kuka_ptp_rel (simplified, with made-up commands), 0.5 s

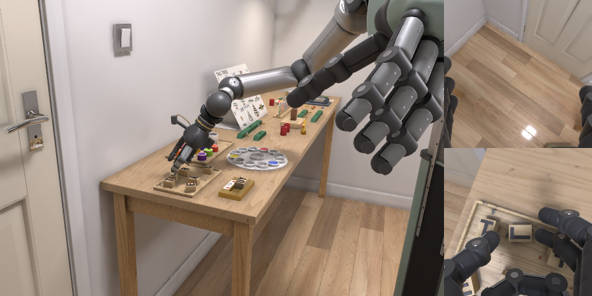R joints 8 47 -21 97 -37 -50 172, 577 -381 63, 54 -11 -84, -21 -98 -1, 35, tips 0 -28 145, 23 29 146, 0 25 146, -23 -22 97. L joints 138 -5 115 129 70 -13 -124, 513 443 427, 72 -3 -70, -4 -100 -1, 126, tips 0 76 145, 23 -74 147, 0 -74 147, -23 -74 147. Torso joints 816. Base. Camera 677 751 504, -20 -93 -32, -98 20 3

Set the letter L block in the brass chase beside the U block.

R: PTP_REL {A1 0.11, A2 -1.77, A3 0.54, A4 -1.08, A5 1.19, A6 -1.97, A7 -0.77}
R: GRIP(35.0)
